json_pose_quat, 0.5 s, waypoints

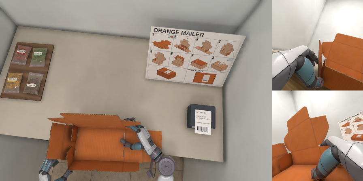R 873 -106 917, 15 90 -41, 86 9 51, 65, tips 23 17 151, 30 102 154, 6 103 154. L 712 139 930, 82 -45 -36, -58 -64 -51, 57, tips 19 -19 153, 30 -97 155, 6 -96 154. Base. Camera 782 -181 1895, 31 4 -95, 12 -99 0
{"right": {"position": [0.873, -0.106, 0.917], "rotation": [0.214, -0.455, -0.707, -0.497], "gripper": 0.065, "thumb": [0.023, 0.017, 0.151], "index": [0.030, 0.102, 0.154], "middle": [0.006, 0.103, 0.154]}, "left": {"position": [0.712, 0.139, 0.930], "rotation": [0.022, -0.708, 0.424, -0.565], "gripper": 0.057, "thumb": [0.019, -0.019, 0.153], "index": [0.030, -0.097, 0.155], "middle": [0.006, -0.096, 0.154]}, "base": [0.000, 0.000, 0.000]}

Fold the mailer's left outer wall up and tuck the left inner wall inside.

{"right": {"position": [0.874, -0.104, 0.908], "rotation": [0.200, -0.449, -0.715, -0.497], "gripper": 0.072, "thumb": [0.015, 0.010, 0.150], "index": [0.031, 0.102, 0.154], "middle": [0.006, 0.102, 0.155]}, "left": {"position": [0.727, 0.132, 0.944], "rotation": [0.028, -0.694, 0.452, -0.560], "gripper": 0.056, "thumb": [0.022, -0.020, 0.154], "index": [0.030, -0.096, 0.154], "middle": [0.006, -0.096, 0.155]}}
